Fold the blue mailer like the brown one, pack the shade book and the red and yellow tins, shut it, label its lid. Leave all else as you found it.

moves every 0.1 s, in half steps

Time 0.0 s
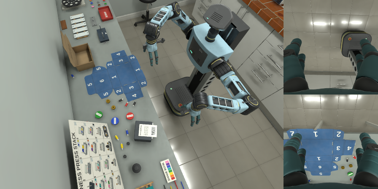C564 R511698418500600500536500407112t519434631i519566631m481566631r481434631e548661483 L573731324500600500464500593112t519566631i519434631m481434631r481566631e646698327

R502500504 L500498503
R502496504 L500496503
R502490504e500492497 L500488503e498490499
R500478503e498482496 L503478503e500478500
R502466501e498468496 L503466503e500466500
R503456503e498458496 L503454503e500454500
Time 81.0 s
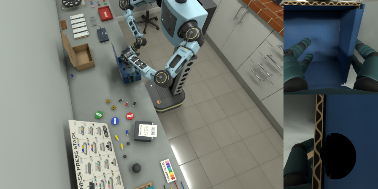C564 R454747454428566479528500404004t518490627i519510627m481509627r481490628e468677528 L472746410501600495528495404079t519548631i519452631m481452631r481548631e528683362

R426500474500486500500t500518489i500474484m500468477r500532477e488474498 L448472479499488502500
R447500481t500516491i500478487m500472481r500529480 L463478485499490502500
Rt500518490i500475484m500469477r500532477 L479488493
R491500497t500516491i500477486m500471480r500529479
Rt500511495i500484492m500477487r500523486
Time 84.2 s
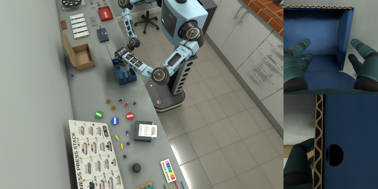C564 R444749450430567475534500406008t518487629i519511628m481510629r481487629e467674528 L464736408501600495534495406080t519548631i519452631m481452631r481548631e523679363

R501488503t500495500i500505500m500504500r500496500 L563418435501502504500
R501474503t500489501i500513501m500513501r500488501 L598456403500502506500
R503460499t500479502i500524503m500527502r500478502 L611478391501500509500e628470401
R503442499t500481502m500523502 L613490392499502508500
R503430499t500487501i500515502r500486501 L610494393499502508500
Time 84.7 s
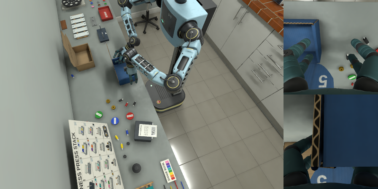C564 R444743450429566475533500405046t518468631i519530630m481531631r481469630e466672530 L480725391495600496533498406080t519548631i519452631m481452631r481548631e542673346

R499418496e489458507 L608498394499502508500
R499414496501500498500i500504500 L607498396499500508500
R504420525503500491500 L608498394499500508500
R511436563507500481500r500499500 L601498400499502508500
R519460609511500468500 L573498431500502506500
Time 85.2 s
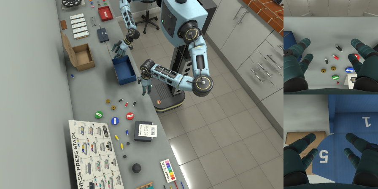C564 R444727452432569476533500405059t518463631i519538631m481537631r481463631e465663536 L501725369488599496532500405080t519548631i519452631m481452631r481548631e575659337

R523480638515500459500 L542498466
R524492653517502451500
R525496655518502449500
R528498654519502447500
R529498652517500447500
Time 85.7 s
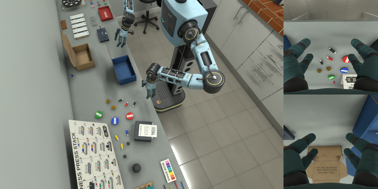C564 R449725482457589486532500405059t518463631i519538631m481537631r481463631e479653563 L506725365487599496532500405080t519548631i519452631m481452631r481548631e582654338

R531498653517500447500
R528498648516500448500
R519498607513500462500
R513500560
hold
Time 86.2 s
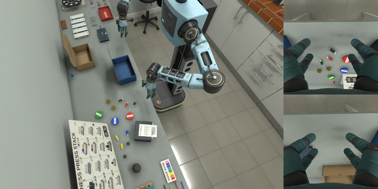C564 R455725507486599495533499406059t518463631i519538631m481537631r481463631e496651576 L506725365487599496532500405080t519548631i519452631m481452631r481548631e582654338

hold
hold
hold
hold
hold
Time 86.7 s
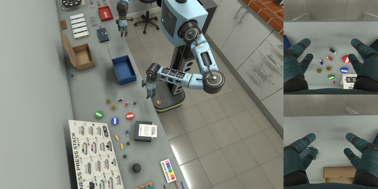C564 R455725508487599496533500405059t518463631i519538631m481537631r481463631e496651576 L506725365487599496532500405080t519548631i519452631m481452631r481548631e582654338

R501500503
R503500503
R503500503
hold
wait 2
B502503500
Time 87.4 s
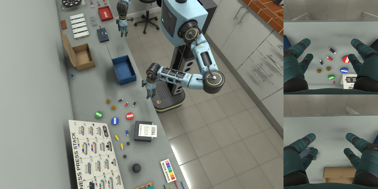C564 R455725509487599496532500405059t518463631i519538631m481537631r481463631e497651576 L506725365487599496532500405080t519548631i519452631m481452631r481548631e582654338

B507513500
L503500499 B514527500
B520541500
B524549500
B526552501
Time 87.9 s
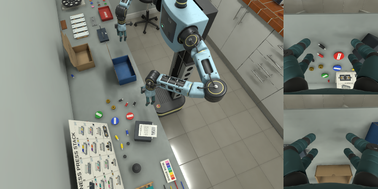C564 R453725492487599495533500405059t518463631i519538631m481537631r481463631e494651559 L504725348487599495532500405080t519548631i519452631m481452631r481548631e580653321

B525550501
B522544500
B517533500
B510519500
hold
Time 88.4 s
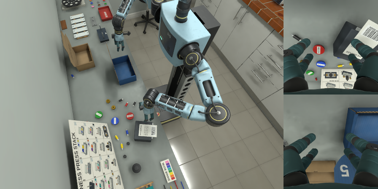C564 R450725468487599496533501405059t518463631i519538631m481537631r481463631e492651537 L501725324487599496532501405080t519548631i519452631m481452631r481548631e577654298

hold
hold
hold
hold
hold
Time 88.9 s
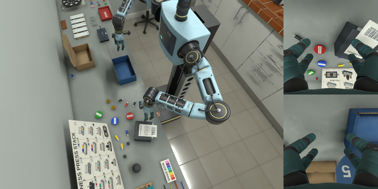C564 R450725469487599496533500405059t518463631i519538631m481537631r481463631e492651537 L501725326487599496532500405080t519548631i519452631m481452631r481548631e577654298

hold
hold
hold
R501500503
hold
